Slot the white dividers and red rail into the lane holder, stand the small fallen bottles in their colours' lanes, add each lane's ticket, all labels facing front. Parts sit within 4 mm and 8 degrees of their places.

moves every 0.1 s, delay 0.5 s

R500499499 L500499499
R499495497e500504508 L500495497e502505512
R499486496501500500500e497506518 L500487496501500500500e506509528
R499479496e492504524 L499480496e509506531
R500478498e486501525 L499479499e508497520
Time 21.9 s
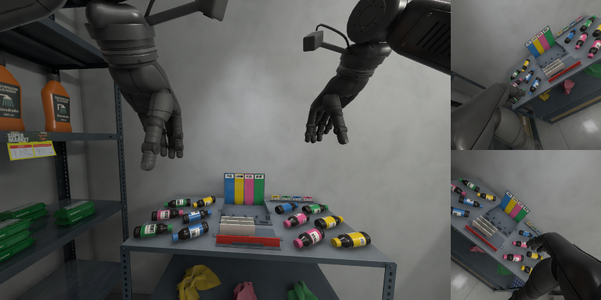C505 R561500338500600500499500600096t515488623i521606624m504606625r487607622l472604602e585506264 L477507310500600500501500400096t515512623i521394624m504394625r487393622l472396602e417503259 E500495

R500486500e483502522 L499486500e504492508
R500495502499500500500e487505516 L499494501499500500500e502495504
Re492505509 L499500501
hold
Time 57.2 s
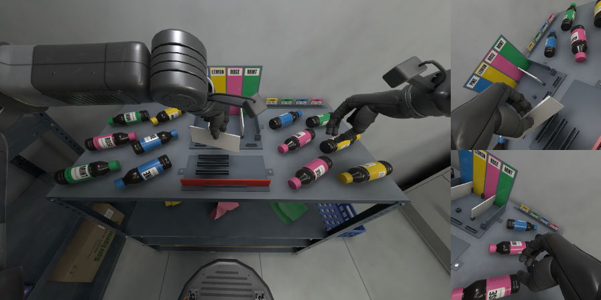C548 R571562320483598501501500600014t515533624i523561625m507561625r490540566l479539560e635543248 L496565327492599507459503409000t515461624i524446625m506446626r490457556l478458551e411521296 E502540

L504498535500533499500e516517512
Re501498499 L504498535501533500500
L505498535501533500500
L504504533501529500500
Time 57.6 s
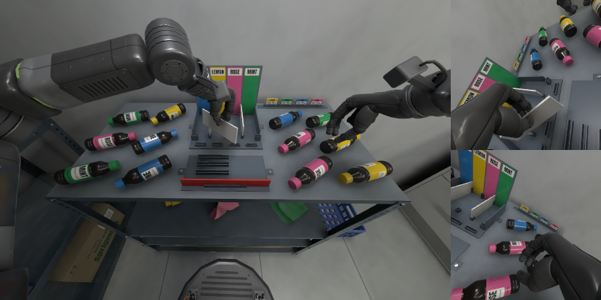C548 R572562320483598501502500600014t515533624i523561625m507561625r490540566l479539560e635543247 L499564342496599510422504437000t515461624i524446625m506446626r490457556l478458551e408532297 E502540

L503515529501523499500
L501522522501514499500
L499521515501507500500
L498514508
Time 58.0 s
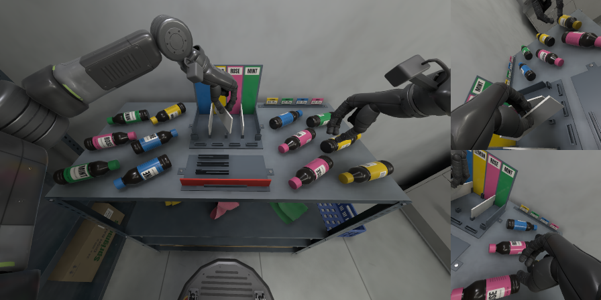C548 R571561320483598501502500600014t515533624i523561625m507561625r490540566l479539560e636543247 L500564354501599511405504469000t515461624i524446625m506446626r490457556l478458551e413536301 E502540

hold
hold
hold
L499500499501502497500
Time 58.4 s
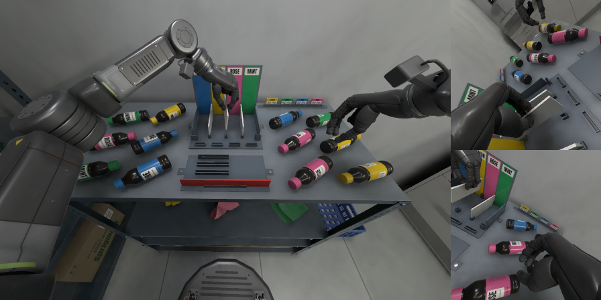C548 R571562320483598501502500600014t515533624i523561625m507561625r490540566l479539560e635543247 L502571365504599510400505496000t515461624i524446625m506446626r490457556l478458551e426543306 E502540

L498501499502503493500
L497502499502504491500
L497501499503504492500
L498500499502503495500
hold
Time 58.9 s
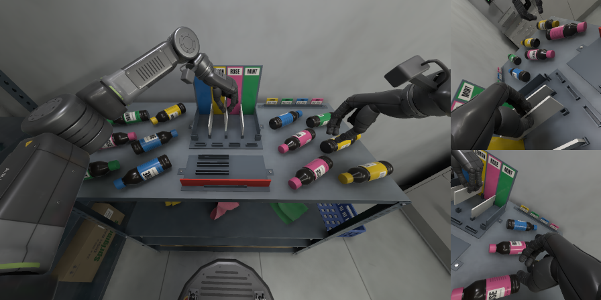C548 R571562320483598501501500600014t515533624i523561625m507561625r490540566l479539560e635543247 L502572366504599511400504497000t515461624i524446625m506446626r490457556l478458551e427544306 E502540

hold
hold
hold
L499500500
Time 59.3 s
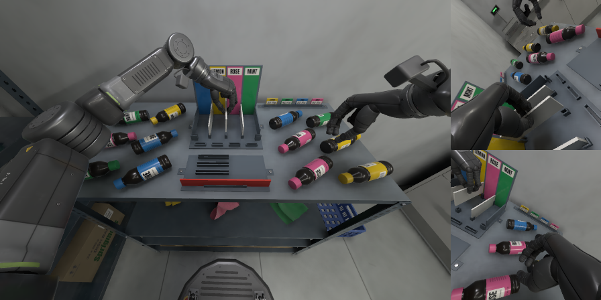C548 R571562320483598501501500600014t515533624i523561625m507561625r490540566l479539560e636543247 L502573366514598513401514502000t515461624i524446625m506446626r490457556l478458551e423549306 E502540

L499501501501500500500
L499504501
L499505501
L499508500
L499510500
